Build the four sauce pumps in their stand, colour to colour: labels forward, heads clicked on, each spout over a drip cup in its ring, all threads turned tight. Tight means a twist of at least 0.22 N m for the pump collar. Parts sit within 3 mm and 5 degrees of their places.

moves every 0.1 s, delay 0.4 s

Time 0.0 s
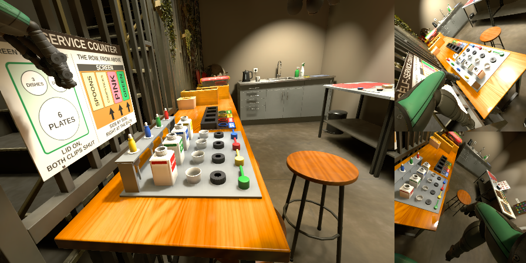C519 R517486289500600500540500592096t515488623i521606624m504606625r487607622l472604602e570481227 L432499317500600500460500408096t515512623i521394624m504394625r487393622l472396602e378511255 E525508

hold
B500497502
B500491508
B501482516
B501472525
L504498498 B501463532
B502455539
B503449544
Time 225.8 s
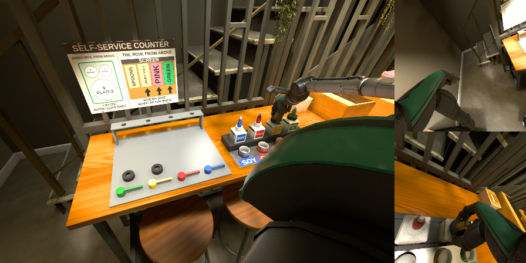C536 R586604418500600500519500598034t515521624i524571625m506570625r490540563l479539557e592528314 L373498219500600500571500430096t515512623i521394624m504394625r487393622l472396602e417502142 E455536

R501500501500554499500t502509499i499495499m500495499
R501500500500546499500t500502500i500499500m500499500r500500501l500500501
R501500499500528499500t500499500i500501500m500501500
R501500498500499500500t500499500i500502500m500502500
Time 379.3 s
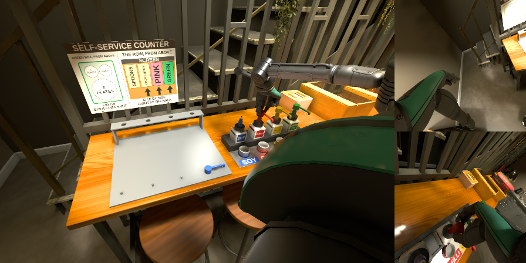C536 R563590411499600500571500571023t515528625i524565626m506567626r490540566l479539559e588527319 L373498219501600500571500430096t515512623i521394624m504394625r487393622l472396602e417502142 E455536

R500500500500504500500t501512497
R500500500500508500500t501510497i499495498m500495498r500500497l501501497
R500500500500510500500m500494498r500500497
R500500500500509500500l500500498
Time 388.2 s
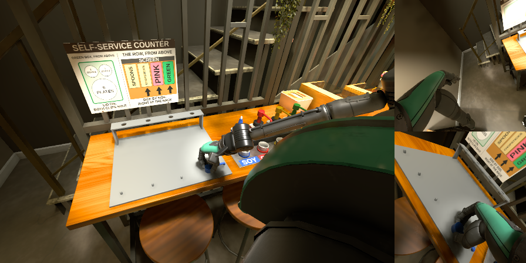C536 R507622361499600500432499573020t515529624i524564626m506564625r491541557l479541551e590527316 L373498219501600500571500430096t515512623i521394624m504394625r487393622l472396602e417502142 E455536

R509477511500519500500t503517495m499493497
R511479513500518500500
R512480514500518500500t502518494i497489496m499492497
R513481515500519500500
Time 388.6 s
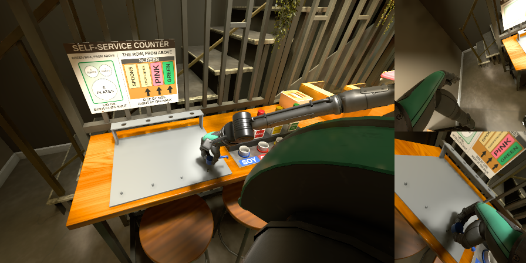C536 R508611363499600500446499584020t515528624i525563626m507563625r490542556l478542551e592524313 L373498219501600500571500430096t515512623i521394624m504394625r487393622l472396602e417502142 E455536

R514483517500519500500t502519494
R514485518500518500500
R515487518500518500500
R516488519500518500500t502520494i498488496
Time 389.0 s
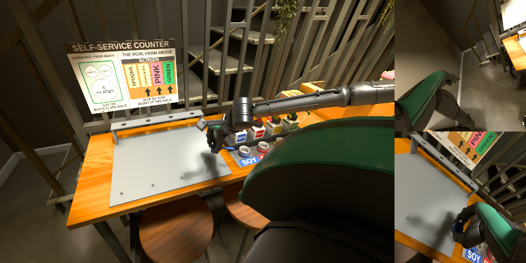C536 R512601368498600500472499596020t515528624i525563626m506563625r490543556l478542551e593523310 L373498219501600500571500430096t515512623i521394624m504394625r487393622l472396602e417502142 E455536

R516489519500518500500
R516490519500519500500t502521494
R516491520501519500500m500492497
R517491520501518500500
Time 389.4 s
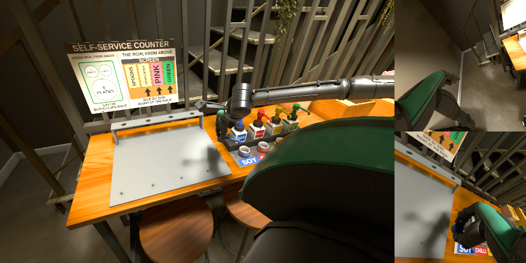C536 R519595375498600500499500600020t515528624i524563626m505563625r490543556l478542551e593523311 L373498219501600500571500430096t515512623i521394624m504394625r487393622l472396602e417502142 E455536

R517491520500518500500
R517491520500518500500
R517492520501518500500
R517492520501519500500
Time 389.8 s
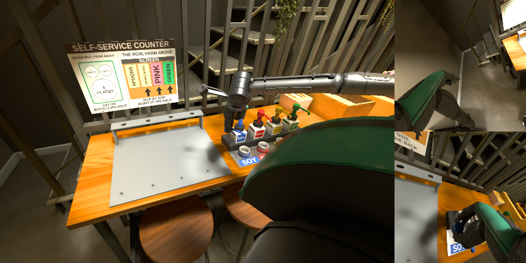C536 R526591384498600501527500596019t515528624i524563626m505563625r490543556l478542551e592525314 L373498219501600500571500430096t515512623i521394624m504394625r487393622l472396602e417502142 E455536

R517493520500518500500
R516495519500517500500
R513497516501513499500
R510500512501508499500
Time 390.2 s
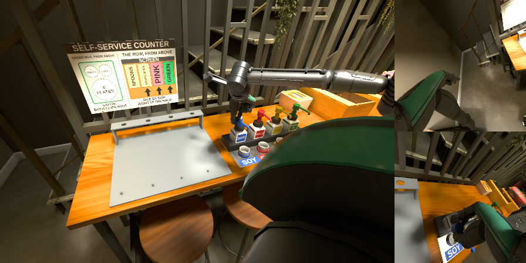C536 R534586393497600502555500584019t515528624i524563626m505563625r490543556l478542551e588530319 L373498219501600500571500430096t515512623i521394624m504394625r487393622l472396602e417502142 E455536

R507501508500504500500
hold
R501500500
hold
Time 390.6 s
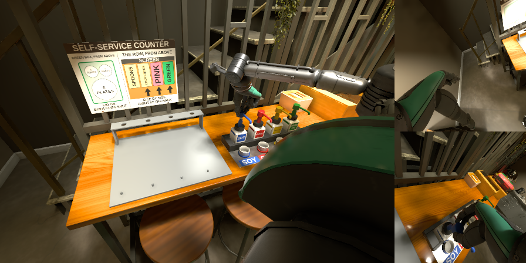C536 R540585401498600503572500569019t515528624i524563626m505563625r490543556l478542551e585533323 L373498219501600500571500430096t515512623i521394624m504394625r487393622l472396602e417502142 E455536

hold
R500504501499499499500
R501507502498499499500
R501508502
